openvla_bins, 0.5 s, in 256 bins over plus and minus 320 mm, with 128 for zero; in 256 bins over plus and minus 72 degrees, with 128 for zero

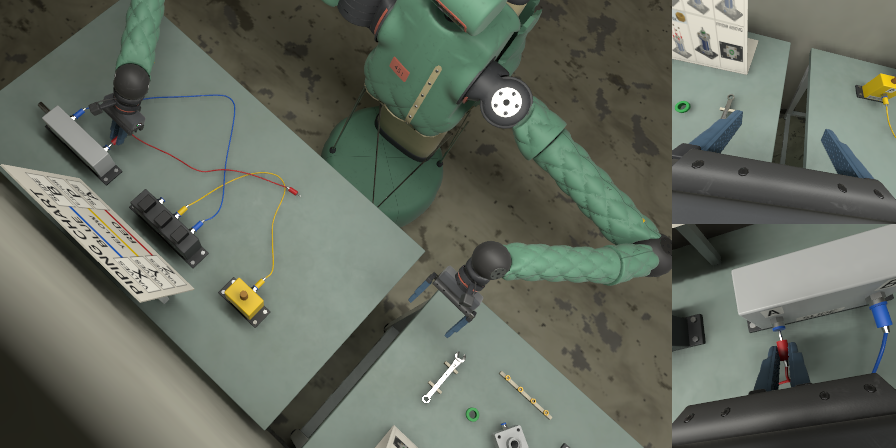R -602 -238 1649, -43 57 70, -73 -68 11, 14. L 233 221 1457, -57 67 48, -71 -69 11, 110. Camera 1634, 11 -28 -95

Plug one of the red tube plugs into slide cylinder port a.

125 131 126 128 128 128 0 128 128 128 128 128 128 255
